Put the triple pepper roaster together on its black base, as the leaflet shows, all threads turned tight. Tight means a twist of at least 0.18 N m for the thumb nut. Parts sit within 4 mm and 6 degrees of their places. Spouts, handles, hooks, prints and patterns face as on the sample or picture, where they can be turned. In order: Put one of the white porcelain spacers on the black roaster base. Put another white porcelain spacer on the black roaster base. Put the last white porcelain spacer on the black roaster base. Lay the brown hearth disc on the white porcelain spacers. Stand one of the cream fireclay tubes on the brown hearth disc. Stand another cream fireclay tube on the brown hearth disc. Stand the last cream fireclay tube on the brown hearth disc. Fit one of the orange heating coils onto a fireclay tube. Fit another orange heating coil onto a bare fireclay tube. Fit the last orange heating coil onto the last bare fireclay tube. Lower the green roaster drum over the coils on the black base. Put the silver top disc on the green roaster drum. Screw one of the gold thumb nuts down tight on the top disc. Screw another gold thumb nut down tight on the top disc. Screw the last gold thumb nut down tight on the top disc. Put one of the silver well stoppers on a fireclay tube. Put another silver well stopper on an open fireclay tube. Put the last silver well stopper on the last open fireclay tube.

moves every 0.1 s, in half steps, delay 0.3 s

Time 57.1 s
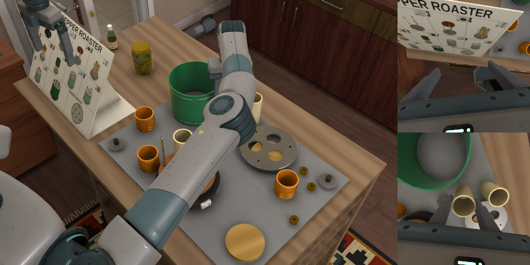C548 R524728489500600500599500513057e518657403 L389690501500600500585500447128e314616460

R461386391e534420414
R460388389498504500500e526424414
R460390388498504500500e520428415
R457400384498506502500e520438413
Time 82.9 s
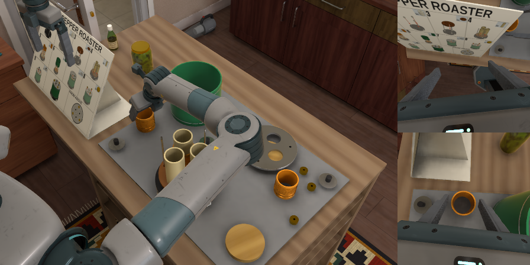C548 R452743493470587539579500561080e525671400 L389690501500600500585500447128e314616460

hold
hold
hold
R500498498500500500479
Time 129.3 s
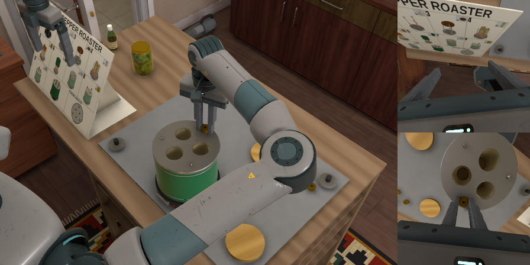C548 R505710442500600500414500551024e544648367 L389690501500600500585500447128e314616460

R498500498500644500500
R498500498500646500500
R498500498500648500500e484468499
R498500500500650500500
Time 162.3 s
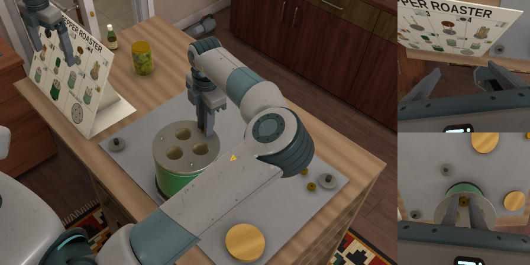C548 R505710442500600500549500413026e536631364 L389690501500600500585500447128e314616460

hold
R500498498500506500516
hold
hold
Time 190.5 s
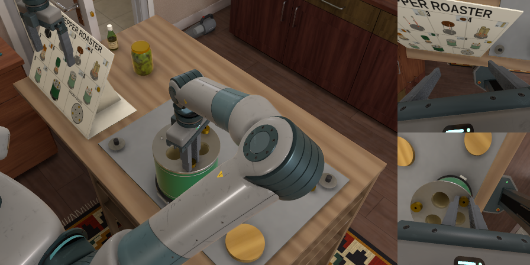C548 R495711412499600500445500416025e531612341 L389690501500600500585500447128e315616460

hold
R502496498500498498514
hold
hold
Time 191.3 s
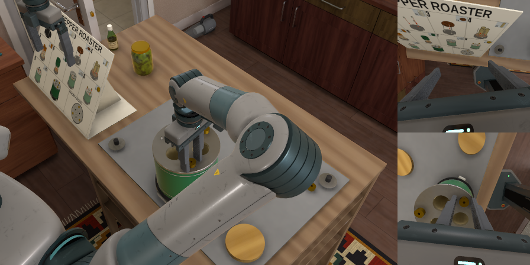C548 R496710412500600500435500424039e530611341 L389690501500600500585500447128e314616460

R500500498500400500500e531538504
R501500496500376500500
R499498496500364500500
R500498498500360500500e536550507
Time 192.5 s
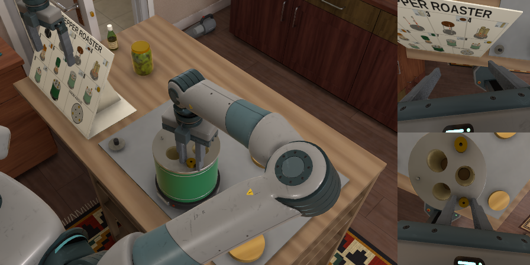C548 R496710412500600500592500462039e543629343 L389690501500600500585500447128e314616460

R500500498500360500500
R500500498500360500500e514534510
R500500498500360500500
R500498498498360500500
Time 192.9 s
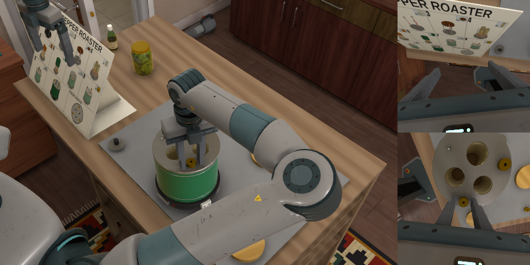C548 R496710412500600500590500543039e546636345 L389690501500600500585500447128e314616460

R500498498498360500500e512534512
R500498498500358500500
R500500498500358500500
R499500496500360500500e510534510
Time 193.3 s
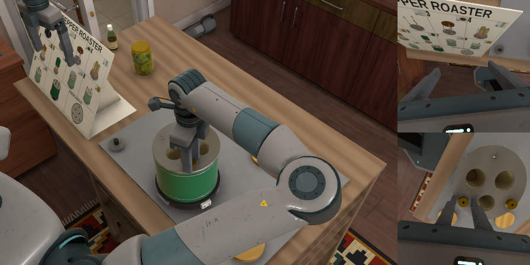C548 R496710412500600500528500596039e549642346 L389690501500600500585500447128e314616460

R499500496500360500500
R500498498500360500500e507530513
R498498498498360500500
R500498498500368500500e503528516
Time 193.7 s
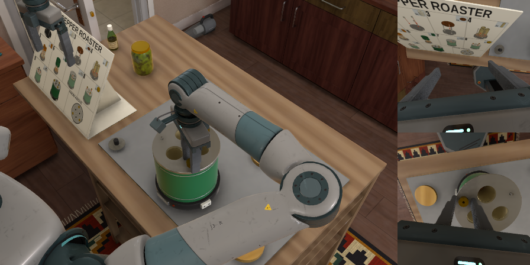C548 R496710412500600500447500585039e551648348 L389690501500600500585500447128e314616460

R500500498500388500500
R500500498500418500500
R500498498500454500500
hold
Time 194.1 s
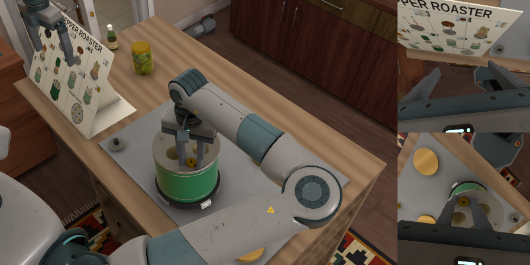C548 R496710412500600500402500520039e552653350 L389690501500600500585500447128e314616460

hold
hold
hold
R499498496500500500482
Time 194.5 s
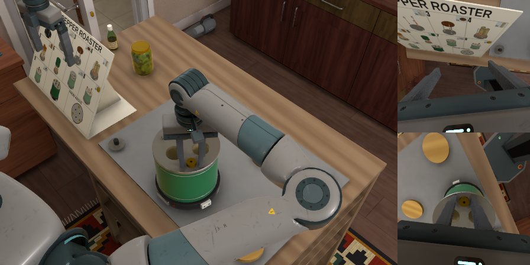C548 R496710412500600500400500493039e552656350 L389690501500600500585500447128e314616460

hold
hold
R500498498
R500498498500512500500
R500498498500536500500
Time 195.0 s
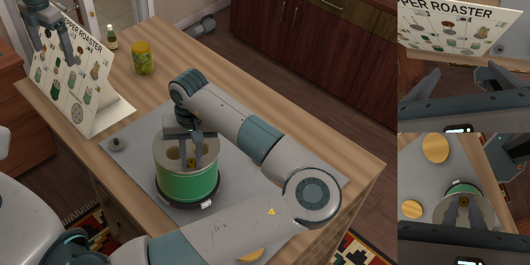C548 R496710412500600500400500492025e552656350 L389690501500600500585500447128e314616460

R500498498500568500500e495482497
R499498496500600498500
R499498496500622498500e492468491
R497496496500634498500
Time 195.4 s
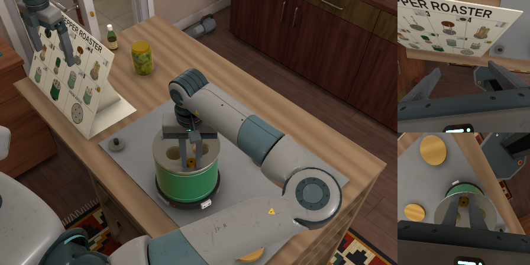C548 R496710412500600500400500505025e552656350 L389690501500600500585500447128e314616460

R497496496500638498500
R497496496500638498500e491468494
R497496496500638498500
R497496496500638498500e489464494
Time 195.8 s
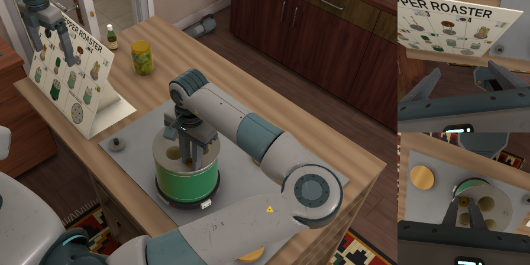C548 R496710412500600500428500569025e551651348 L389690501500600500585500447128e314616460

R497496496500638500500
R497496496500638500500e486462492
R497496496500640500500
R497496496500640500500
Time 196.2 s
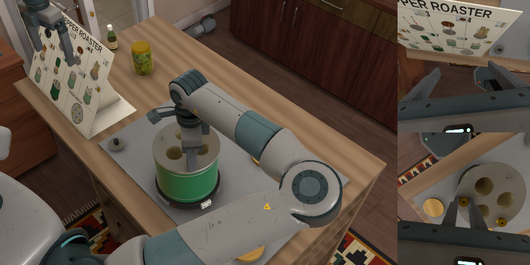C548 R496710412500600500502500600025e550646347 L389690501500600500585500447128e314616460

R498496498500638500500e483464497
R498496498500638500500
R498496498500638500500
R498496498500640500500e481462496
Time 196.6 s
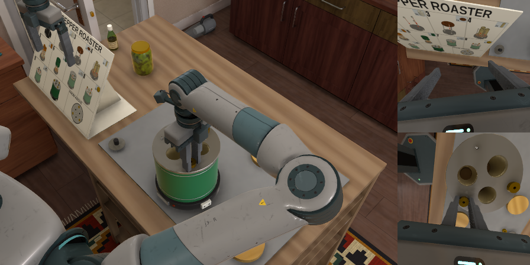C548 R496710412500600500575500566025e548640345 L389690501500600500585500447128e314616460

R498496498500640500500
R498496498500640500500e477456494
R500496498500638500500
R500496498500638500500e473456495
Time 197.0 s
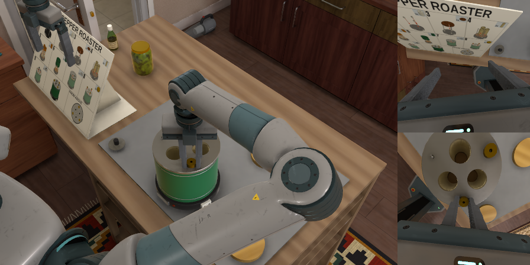C548 R496710412500600500600500500025e545634343 L389690501500600500585500447128e314616460

R500496498500638500500
R500496498500640500500
R500496498500632500500e467454498
R500496498500614498500
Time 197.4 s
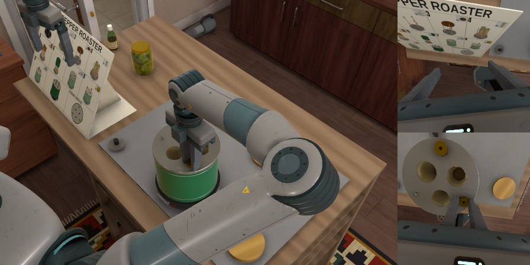C548 R496711412500600500560500420025e541626342 L389690501500600500585500447128e314616460

R500496498500584498500
R499496496500550498506
hold
hold
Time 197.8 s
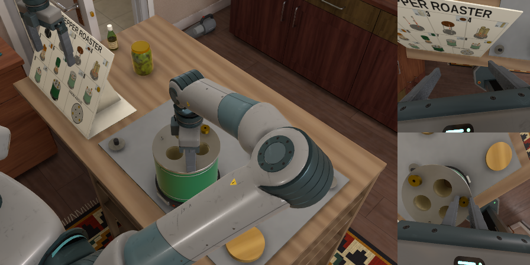C548 R496711412500600500493500400026e536619341 L389690501500600500585500447128e314616460

hold
hold
hold
hold
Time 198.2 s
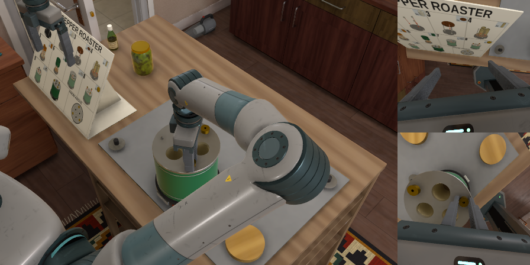C548 R495711412500600500479500402026e534617341 L389690501500600500585500447128e314616460

R500496498500504500516
hold
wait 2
R502494498
R502480498
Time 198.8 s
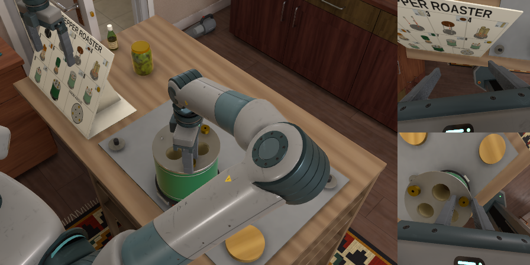C548 R496710412500600500478500403041e534616341 L389690501500600500585500447128e314616460

R512468500500490500500
R535464501500472500500
R562472506500450500500
R587484510500424500500
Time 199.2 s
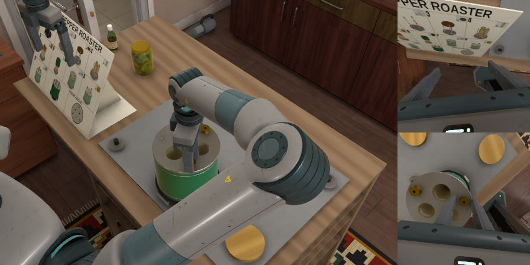C548 R496708412500600500477500403041e534616341 L389690501500600500585500447128e314616460

R602498513500406500500
R604506513500396500500e546566487
R600512511500392500500e539562490
R594514510500392500500e533556494
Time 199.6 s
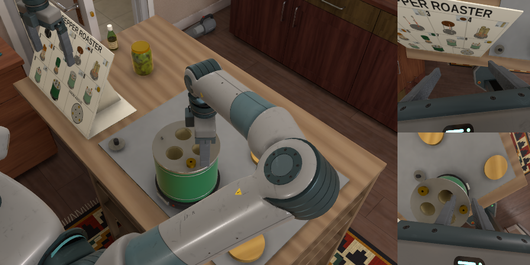C548 R507704414500600500510500401041e538621337 L389690501500600500585500447128e314616460

R590516511500392500500e530556498
R588516512502390500500e527552501
R588518512502390498500
R586518512502390498500
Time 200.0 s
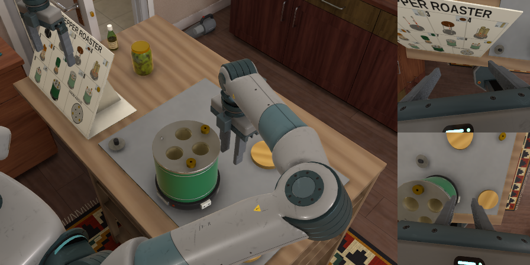C548 R524706416499600500567500426041e546632335 L389690501500600500585500447128e314616460

R583518510500392498500
R583520510500392500500e514540511
R583522510500392500500e512536512
R585526510502390500500e511534516
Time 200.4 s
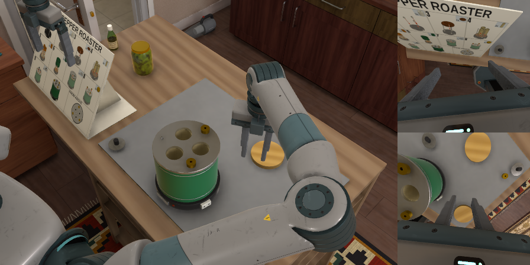C548 R539709419500600500598500482041e550641334 L389690501500600500585500447128e314616460

R588530512502390498500
R590536511502390498500
R592542513500390498500
R596554514500392500500
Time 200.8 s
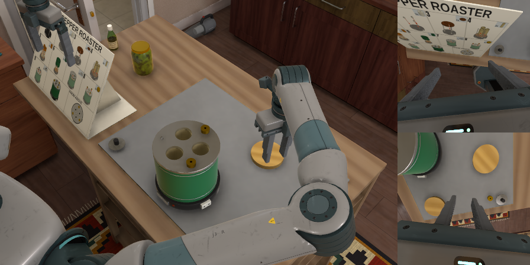C548 R554714421499600500589501545041e553647335 L389690501500600500585500447128e314616460

R598570514500394500500
R598592514502402500500
R590608511502416498500e504558542
R571620509502438498500
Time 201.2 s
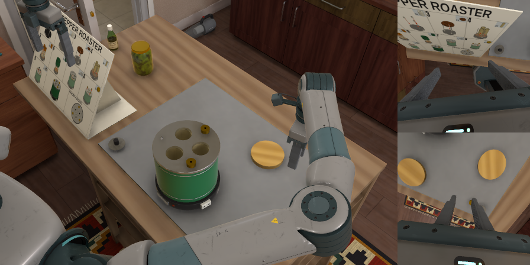C548 R571722424499600500544501590041e555655339 L389690501500600500585500447128e314616460

R546612505502460498500
R523588504502478498500
R508558500
R502528500
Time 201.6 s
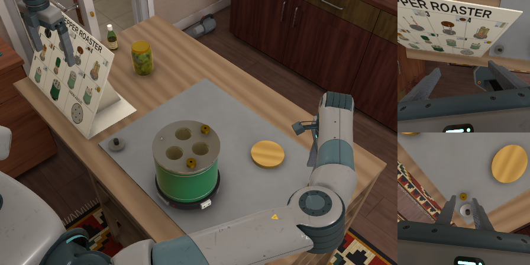C548 R585741426499600500499500600041e556665345 L389690501500600500585500447128e314616460

hold
hold
hold
hold
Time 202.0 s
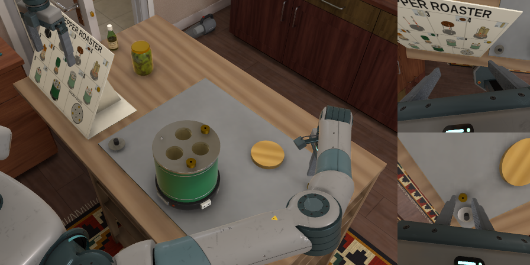C548 R587751426500600500492500600041e556671347 L389690501500600500585500447128e314616460

hold
hold
R496496499
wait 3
R499506496
R499516494
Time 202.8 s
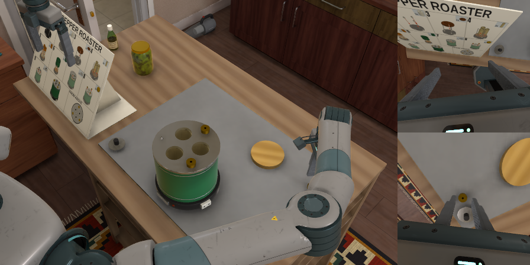C548 R587751426500600500492500600041e556671347 L389690501500600500585500447128e314616460

R499528494
R499534494
R499532496
R500524498500500498500
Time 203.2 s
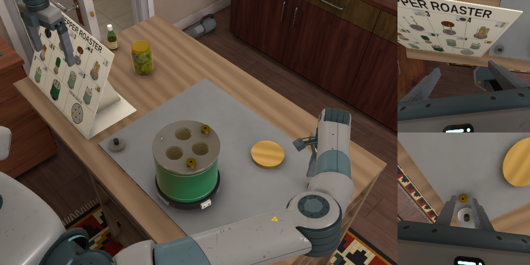C548 R587752426500600500492500600041e557672347 L389690501500600500585500447128e314616460

hold
hold
hold
R498498498
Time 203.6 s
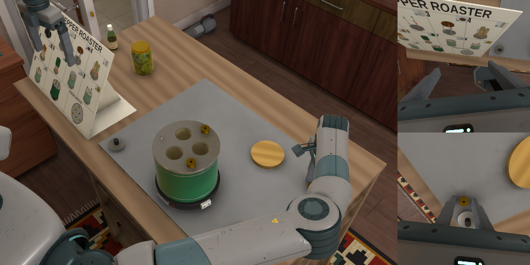C548 R587758426500600500492500600041e557675347 L389690501500600500585500447128e314616460

hold
hold
R498498498500500500471
hold
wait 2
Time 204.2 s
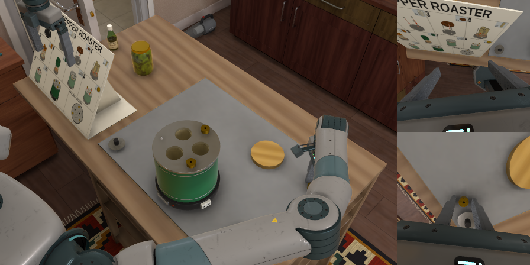C548 R587758426501600500492500600040e557675347 L389690501500600500585500447128e314616460

R498490498
R498476498
R496448499
R494414499500498500500
R484384501500494500500
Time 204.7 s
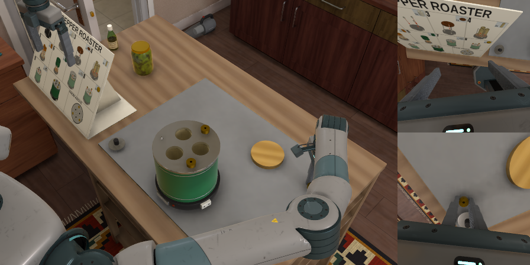C548 R587758426500600500492500600024e557675347 L389690501500600500585500447128e314616460

R472364501500490500500e490434500
R454360503498482500500
R436362504498474500500
R416374506498464500500
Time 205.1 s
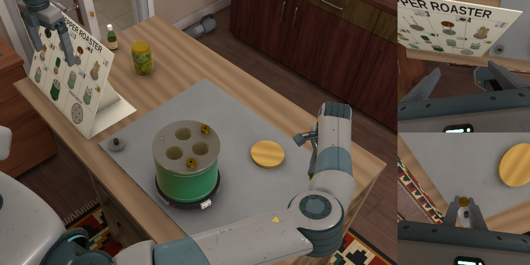C548 R586743426501600500490500600024e557670346 L389690501500600500585500447128e314616460

R400386507500454500500
R383404506500442502500
R369422509500432502500
R361440508498422502500e487466515
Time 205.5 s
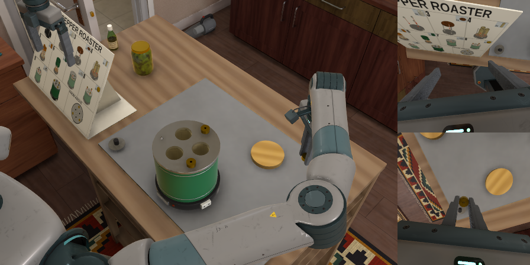C548 R575720427501600500474500597024e555658344 L389690501500600500585500447128e314616460

R354456512498414502500e486472523
R350468513498408502500e485476529
R348480513500406502500e485484538
R345488511500404502500e482488546
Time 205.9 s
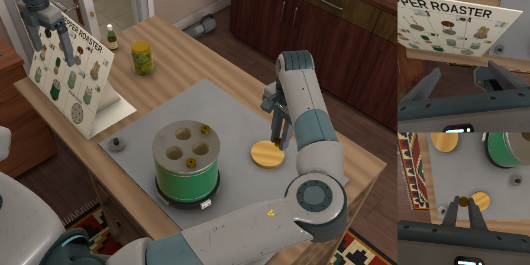C548 R556708428501600500442500582024e553651343 L389690501500600500585500447128e314616460

R345494511500402502500e480490555
R345496511498404502500e476490564
R345498511498406502500e471490571
R345500511498410502500e466492578
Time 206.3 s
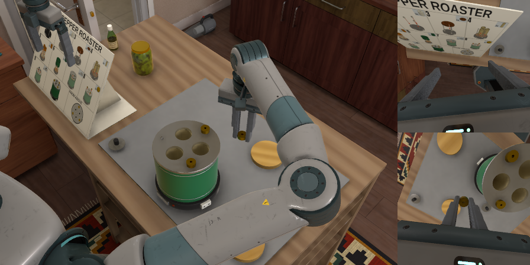C548 R527704431501600501405501533024e550647348 L389690501500600500585500447128e314616460

R343502512500414502500e461494583
R351504510500422502500e455494586
R361506508500434502500e455496582
R387508507500450502500e459500571
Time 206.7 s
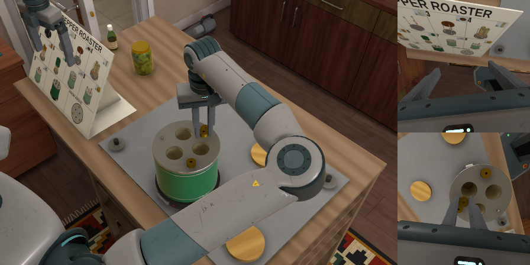C548 R501704433501600500403501477024e545644359 L389690501500600500585500447128e314616460

R419512503500466502500e469504553
R453512501500480502500
R479506498
hold
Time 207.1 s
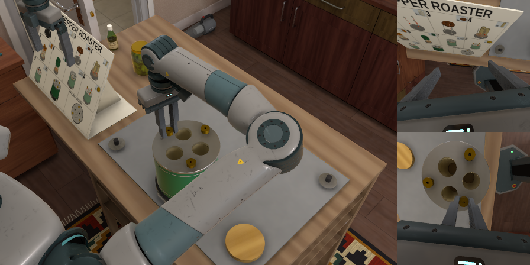C548 R478705435501600500418501443024e538643373 L389690501500600500585500447128e314616460

hold
hold
hold
hold
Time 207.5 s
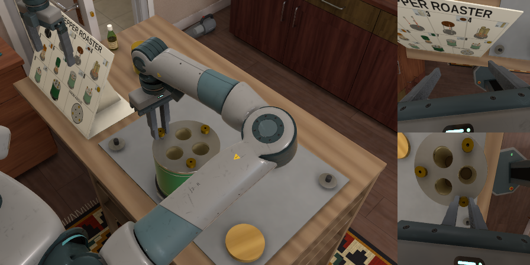C548 R474706436500600500421500438024e535643377 L389690501500600500585500447128e314616460

hold
R503500495
hold
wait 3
R501500496
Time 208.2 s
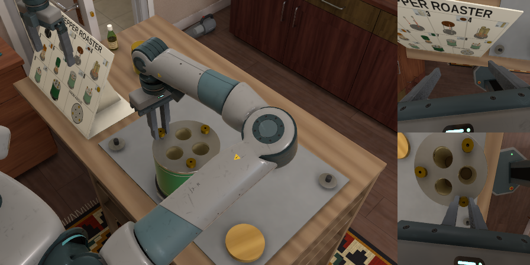C548 R474706436500600500421500438024e536644377 L389690501500600500585500447128e314616460

R501504496
R501510496
R502512498
R500514498
R500512498500504500500
R499508496500526500500
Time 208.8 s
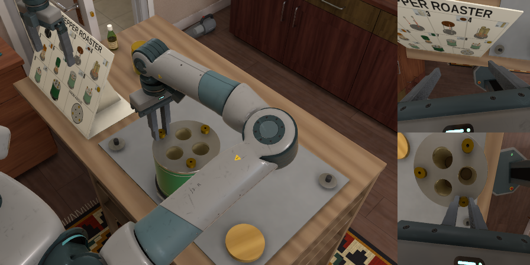C548 R474707435500600500421500438024e536644377 L389690501500600500585500447128e314616460

R499504496500556500500e495486497
R499502496500594500500
R499502496500624500500e488464490
R499502496500642500500
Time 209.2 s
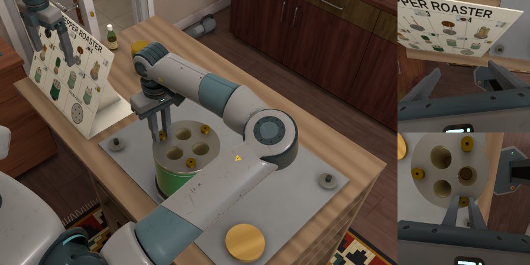C548 R474710435500600501419500442024e536645377 L389690501500600500585500447128e314616460

R499502496500648500500e484456489
R499502496500650500500
R499502496500650500500e478454490
R499502496500650500500
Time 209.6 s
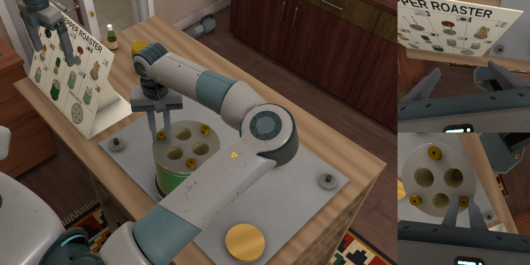C548 R474710435500600501400500503024e534639375 L389690501500600500585500447128e314616460

R499502496500650500500e473450489
R499502496500650500500
R499502496502650500500e466448490
R500502498500650500500
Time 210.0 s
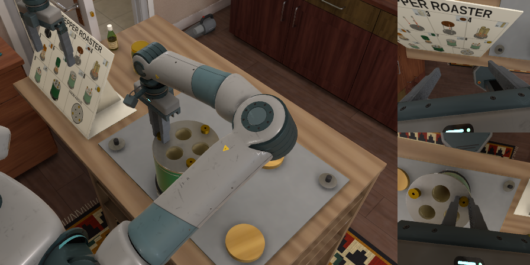C548 R474710435500600500439500579024e531631373 L389690501500600500585500447128e314616460

R500502498500650500500e458446492
R500502498500650500500
R500502498500650498500
R500502498500650498500e444442494
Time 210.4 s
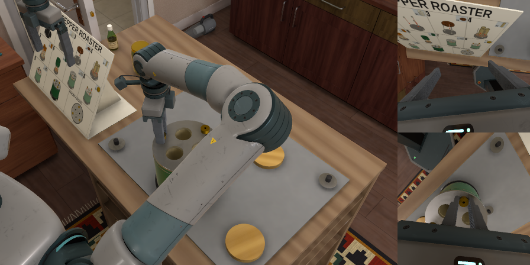C548 R474710435500600500524500597024e526622371 L389690501500600500585500447128e314616460

R500502498500650498500
R500502498500650498500
R500502498500650498500e426444496
R502502498500650498500
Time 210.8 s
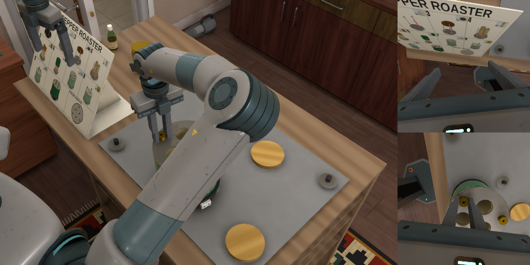C548 R474710435500600499585500552024e518613369 L389690501500600500585500447128e314616460

R502502498500650498500e410444499
R502500498500650498500
R502500498500650500500
R502500498500648500500e414464508
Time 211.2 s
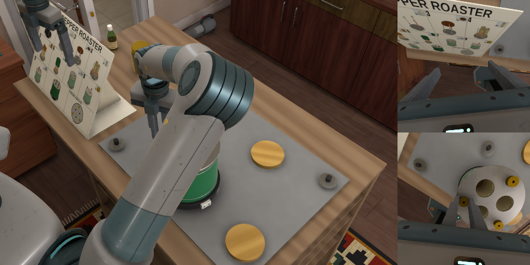C548 R474710435499600500590500456024e506602367 L389690501500600500585500447128e314616460

R502500498500644500500e443480509
R502500498500626500500e471492508
R502500498500602500500e493500505
R501500496500564500500
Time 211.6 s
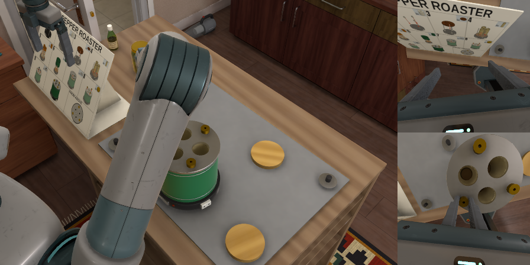C548 R474710435499600500532500405024e491594367 L389690501500600500585500447128e314616460

R501500496500532500500
hold
hold
hold
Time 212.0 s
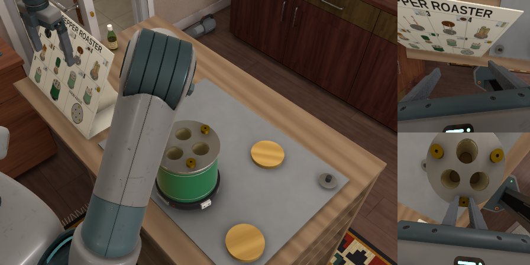C548 R474710435499600500459500409024e487592367 L389690501500600500585500447128e315616460

R501500496500500500514
hold
hold
R500498498500498500500
